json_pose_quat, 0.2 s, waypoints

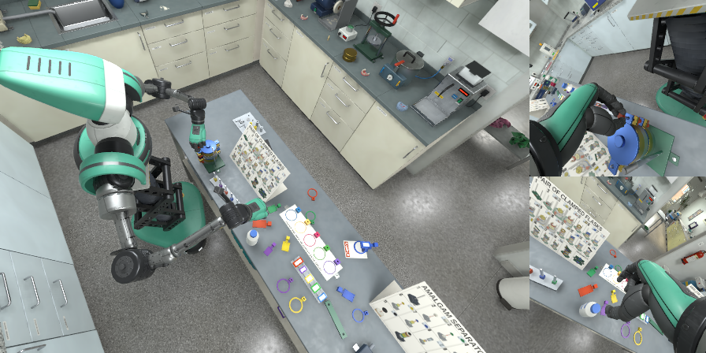R 470 -400 321, 0 0 -100, 92 39 0, 36, tips 15 12 124, 15 81 125, 7 44 74, -10 40 66, -22 39 59. L 299 47 166, 6 -1 -100, 33 94 1, 3, tips 15 -36 124, 24 -52 126, 7 -56 125, -10 -43 56, -22 -42 50. Base. Camera 351 -679 1214, 20 42 -88, 96 -25 10
{"right": {"position": [0.470, -0.400, 0.321], "rotation": [0.002, -0.554, -0.833, 0.001], "gripper": 0.036, "thumb": [0.015, 0.012, 0.124], "index": [0.015, 0.081, 0.125], "middle": [0.007, 0.044, 0.074], "ring": [-0.010, 0.040, 0.066], "little": [-0.022, 0.039, 0.059]}, "left": {"position": [0.299, 0.047, 0.166], "rotation": [0.032, 0.170, 0.985, -0.002], "gripper": 0.003, "thumb": [0.015, -0.036, 0.124], "index": [0.024, -0.052, 0.126], "middle": [0.007, -0.056, 0.125], "ring": [-0.010, -0.043, 0.056], "little": [-0.022, -0.042, 0.050]}, "base": [0.000, 0.000, 0.000]}

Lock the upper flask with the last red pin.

{"right": {"rotation": [0.001, -0.550, -0.835, 0.004], "thumb": [0.015, 0.011, 0.124], "index": [0.016, 0.081, 0.125], "middle": [0.007, 0.044, 0.073], "little": [-0.021, 0.039, 0.059]}, "left": {"position": [0.299, 0.048, 0.156], "rotation": [0.040, 0.171, 0.984, -0.013], "gripper": 0.000, "thumb": [0.015, -0.046, 0.121], "index": [0.023, -0.049, 0.124], "middle": [0.006, -0.048, 0.121], "ring": [-0.010, -0.042, 0.056], "little": [-0.021, -0.041, 0.051]}, "base": [0.000, 0.000, -0.001]}
